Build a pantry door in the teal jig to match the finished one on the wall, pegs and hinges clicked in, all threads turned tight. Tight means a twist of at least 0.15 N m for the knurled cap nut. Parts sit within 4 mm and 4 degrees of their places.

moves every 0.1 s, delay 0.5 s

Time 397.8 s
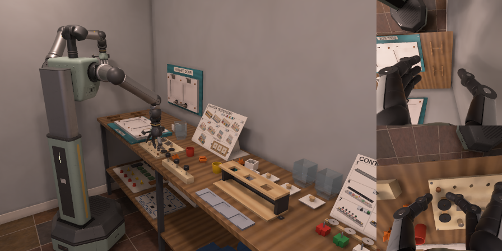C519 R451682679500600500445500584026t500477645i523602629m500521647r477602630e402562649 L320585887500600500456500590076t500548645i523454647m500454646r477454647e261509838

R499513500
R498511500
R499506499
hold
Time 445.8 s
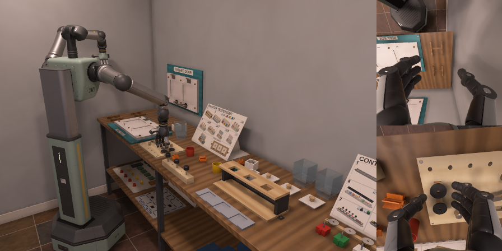C519 R461686689498600504445496584051t500465645i523533646m500533646r477533646e410572653 L320585887500600500456500590076t500548645i523454647m500454646r477454647e261509838

hold
hold
Rt500503500i500497500m500497500r500497500
Rt500504500i500496500m500496500r500495500
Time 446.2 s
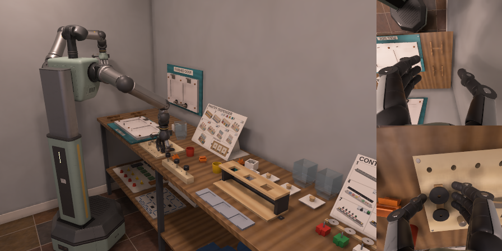C519 R462691689498600503445496584050t500465645i523533646m500533646r477533646e412575655 L320585887500600500456500590076t500548645i523454647m500454646r477454647e261509838

Ri500496500
Rt500504500i500496500m500496500r500495500
R498501501t500504500i500496500m500496500r500496500
Rt500505500i500496500m500496500
hold
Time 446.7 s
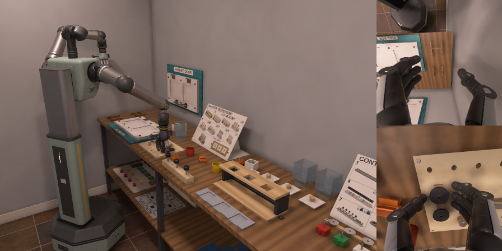C519 R462691689498600503445497584049t500466644i523532646m500532646r477532646e412575655 L320585887500600500456500590076t500548645i523454647m500454646r477454647e261509838

hold
hold
Rt500505500
hold
